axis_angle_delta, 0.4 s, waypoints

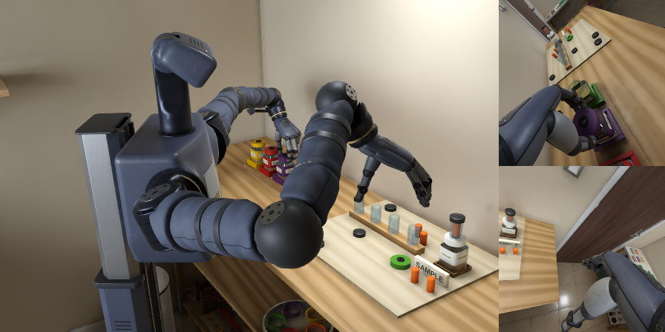R 486 -149 389, 0 0 -100, 100 0 0, 96, tips 15 -12 123, 21 106 124, 4 106 125, -13 107 122, -28 104 102. L 259 742 120, 0 0 -100, -58 82 0, 47, tips 15 -14 124, 24 -76 125, 7 -76 125, -10 -43 56, -22 -41 51. Base. Camera 323 -1099 857, -10 92 -39, 99 9 -5

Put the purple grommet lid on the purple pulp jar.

right position: 0.0 0.0 0.0
left position: 0.0 0.0 -0.2; rotation: -0.07 0.28 0.96 2.1; gripper: 5.0; thumb: 0.0 0.2 0.0; index: 0.0 -0.1 0.0; middle: 0.0 -0.1 0.0; ring: 0.0 0.1 0.0; little: 0.0 0.0 0.0
base: 0.0 0.0 0.0
